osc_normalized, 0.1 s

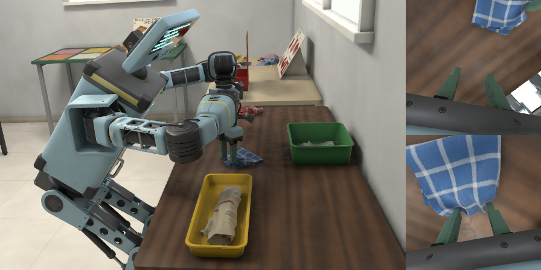R 480 -119 34, 0 1 -100, 61 -79 -1, 45. L 458 81 110, 0 -10 -99, -82 -57 6, 45. Base. Camera 583 -1496 645, -13 93 -35, 99 11 -6

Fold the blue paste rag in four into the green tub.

[0.000, 0.000, 0.000, 0.000, 0.000, 0.000, 0.30, 0.000, 0.000, 0.000, 0.000, 0.000, 0.000, 0.19, 0.000, 0.000, 0.000]
